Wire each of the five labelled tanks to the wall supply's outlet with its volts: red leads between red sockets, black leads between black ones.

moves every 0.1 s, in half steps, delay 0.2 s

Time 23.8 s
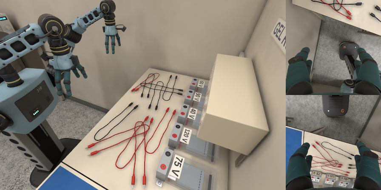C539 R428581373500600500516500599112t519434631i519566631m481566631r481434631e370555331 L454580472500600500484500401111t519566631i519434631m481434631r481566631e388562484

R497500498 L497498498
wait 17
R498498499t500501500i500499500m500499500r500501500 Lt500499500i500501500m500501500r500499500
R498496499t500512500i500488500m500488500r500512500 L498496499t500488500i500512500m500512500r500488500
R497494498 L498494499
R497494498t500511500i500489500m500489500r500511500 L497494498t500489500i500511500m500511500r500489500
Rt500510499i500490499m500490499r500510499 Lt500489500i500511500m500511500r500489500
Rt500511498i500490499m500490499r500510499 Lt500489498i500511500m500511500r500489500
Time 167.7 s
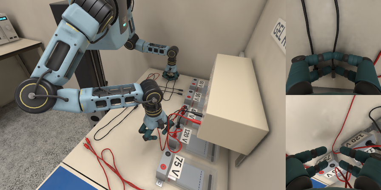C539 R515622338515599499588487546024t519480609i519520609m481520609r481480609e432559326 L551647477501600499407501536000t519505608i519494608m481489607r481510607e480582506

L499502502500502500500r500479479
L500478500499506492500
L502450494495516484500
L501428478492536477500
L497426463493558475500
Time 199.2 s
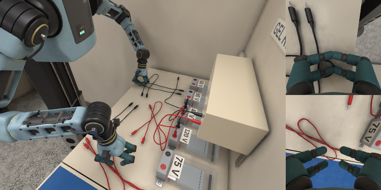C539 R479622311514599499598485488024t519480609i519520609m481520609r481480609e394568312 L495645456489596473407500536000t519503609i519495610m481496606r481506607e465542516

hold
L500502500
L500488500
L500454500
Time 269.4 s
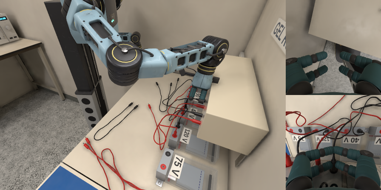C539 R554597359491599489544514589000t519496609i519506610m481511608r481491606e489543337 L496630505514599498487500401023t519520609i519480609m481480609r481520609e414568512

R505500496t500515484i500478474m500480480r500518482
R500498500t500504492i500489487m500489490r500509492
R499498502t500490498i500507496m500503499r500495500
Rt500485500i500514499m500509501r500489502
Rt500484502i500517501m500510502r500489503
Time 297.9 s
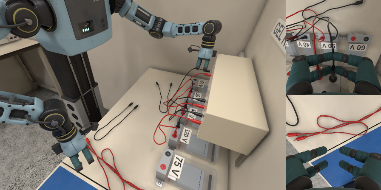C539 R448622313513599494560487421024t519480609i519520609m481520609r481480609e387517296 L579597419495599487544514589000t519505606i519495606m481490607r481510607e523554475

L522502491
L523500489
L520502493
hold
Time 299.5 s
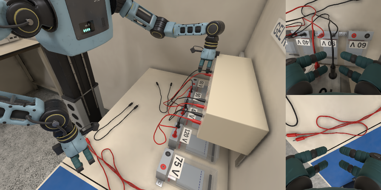C539 R448622312513599494560487421024t519480609i519520609m481520609r481480609e387517296 L582597418495599487544514589027t519522609i519479609m481479609r481521609e524552472

L496498505i500501500r500499500
L496498505
hold
hold
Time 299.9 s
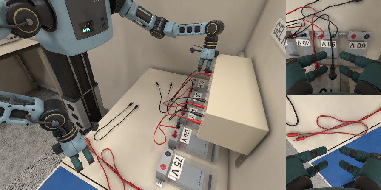C539 R448622313513599494560487421024t519480609i519520609m481520609r481480609e387517296 L581597418495599487544514589024t519520609i519479609m481480609r481521609e524553473

hold
R512498521504504498500t500502499i500497499m500497499r500503499 L491478506
R525496543511506495500t500508495i500488493m500487492r500512492 L480458510
R542498568521510488500t500503499i500495498m500495498r500505498 L451444526497498500500
R550502584529512484500t500509494i500487491m500486491r500514491 L421448544496496502500
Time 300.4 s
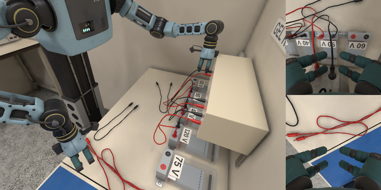C539 R448622313513599494560487421024t519480609i519520609m481520609r481480609e387517296 L581597419495599487544514589024t519520609i519480609m481480609r481520609e524553474

R555514590530514482500t500501500i500499501m500499501r500501501 L394476563492492504500e454512613
R555526590529514484500t500506497i500492496m500492496r500508496 L379506577490486507500e435508633
R544544572t500497503i500507506m500507506r500493506 L377538586488478509500
R528552550509504494500 L385558589488470509500
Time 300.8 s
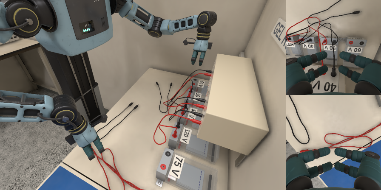C539 R457623326520598507553495416005t519487606i519509603m481508603r481492603e386527298 L570588424496599484542516589024t519520609i519480609m481480609r481520609e520554485

R513540527 L393570588492460504500e390486623
R505520511 L402576587497454500500e386480608
L407578586505450496500e386478588
L411580584512450494500
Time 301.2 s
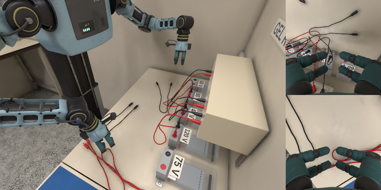C539 R463631336525596514550500413013t519485609i519514608m481514608r481486608e386543303 L551597439496597477526523594023t519520609i519480609m481480609r481520609e504553509

R498500499 L416582584518452493500
L418582584520456490500
L429574577519466491500
L441560563518476493500
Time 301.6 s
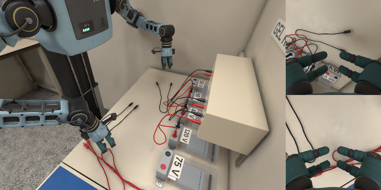C539 R463631337525596514550500413015t519484609i519516609m481515609r481485609e386544303 L536610453506598482498519598023t519520609i519480609m481480609r481520609e484550522

L462538542
hold
L494506505503498500500
hold
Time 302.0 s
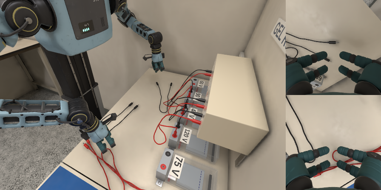C539 R463631337525596514550500413015t519484609i519516609m481515609r481485609e386544303 L526621464513599493482510598023t519520609i519480609m481480609r481520609e471549525

hold
hold
hold
L500500500
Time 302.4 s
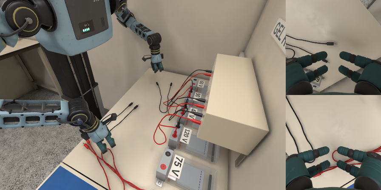C539 R463631336525596514550500413015t519484609i519516609m481515609r481485609e386544303 L525622465513599494481509598023t519520609i519480609m481480609r481520609e470549525

R496500499 L502500497
hold
L501500498
hold
hold
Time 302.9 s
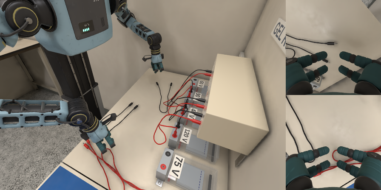C539 R463631336525596514550500413015t519484609i519516609m481515609r481485609e386543303 L525622465513599494481509598023t519520609i519480609m481480609r481520609e471549525

R499504502
R499532504501500498500
R498562509
R498570509
R498556506
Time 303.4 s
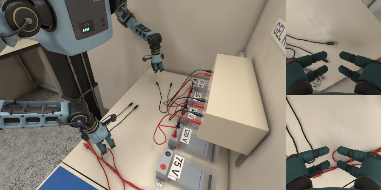C539 R463634337525596515550500413015t519484609i519516609m481515609r481485609e386544303 L525622465513599494481509598023t519520609i519480609m481480609r481520609e471549525

R499536502
R499524502
R497514500
hold
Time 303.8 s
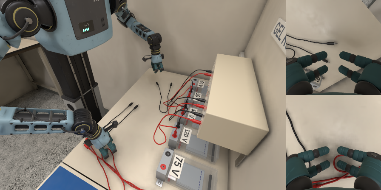C539 R463644337526595515550500413015t519484609i519516609m481515609r481485609e387552307 L525622465513599494481508598023t519520609i519480609m481480609r481520609e471549525

hold
hold
R498504499m500501502r500499502
Rt500505500i500495500m500496501r500504501
hold
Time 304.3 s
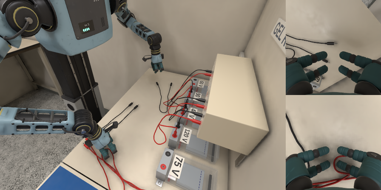C539 R463644338526596515550500413015t519484609i519516609m481515608r481485608e387552308 L525622465513599494481509598023t519520609i519480609m481480609r481520609e471549525

Rt500505500m500496501
Rt500505500i500495500m500496501r500504501
Rt500505500i500495500m500496501r500504501
R497504500t500505500
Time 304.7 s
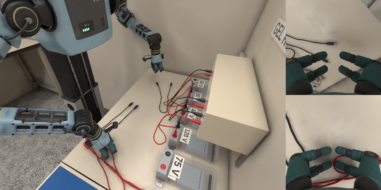C539 R463645337526596515550500413005t519489609i519511609m481511608r481489608e387553308 L525622465513599494481509598023t519520609i519480609m481480609r481520609e471549525

Rt500505500i500495500m500497501r500503501
Rt500505500i500495500m500497501r500503501
Rt500505500i500495500m500496502r500504502
Rt500505499i500494499m500496501r500504501
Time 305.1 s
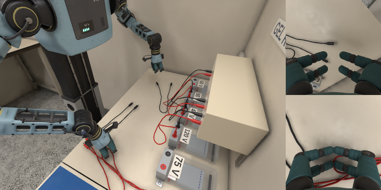C539 R463645337526596515550500413000t519495610i519507610m481507608r481493608e387553308 L525622465513599494481509598023t519520609i519480609m481480609r481520609e471549525

Ri500493498m500501501r500499501
Rt500504496i500494495m500497498r500503498
Rt500510491i500485487m500488491r500512491
Rt500515484i500478476m500481482r500519482
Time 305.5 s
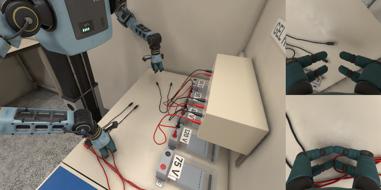C539 R462644338525596514550500413000t519496612i519507612m481507609r481493609e387552308 L525622465513599494481509598023t519520609i519480609m481480609r481520609e471549525

Rt500518480i500475468m500477475r500523475
Ri500475469
Rt500517482
Rt500517483i500476470
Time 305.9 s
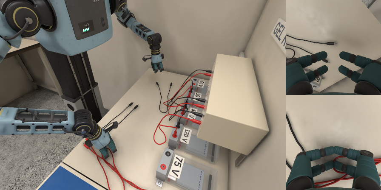C539 R463645338526596515550500413000t519497609i519506610m481506608r481494608e387553308 L525622465513599494481509598023t519520609i519480609m481480609r481520609e471549525

hold
R500488500
R500450500503500500500
R506404495
